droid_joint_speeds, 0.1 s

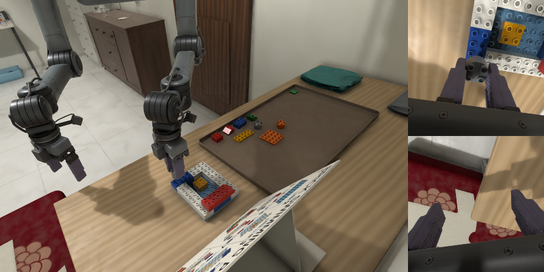R joints 9 -2 -6 87 -10 -97 46, 483 -181 78, 0 -1 -100, 50 87 -1, 94. L joints 20 -4 -8 73 -16 -93 -31, 534 141 77, 0 0 -100, 82 57 0, 30. Torso joints 522. Base. Camera 1018 210 560, -79 3 -61, 10 99 -7

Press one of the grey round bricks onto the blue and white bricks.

[0.00, 0.00, 0.00, 0.00, 0.00, 0.00, 0.00, 0.00, 0.02, 0.00, 0.00, -0.02, 0.00, 0.01, 0.00, 0.79, 0.000, 0.000, 0.000, 0.00]
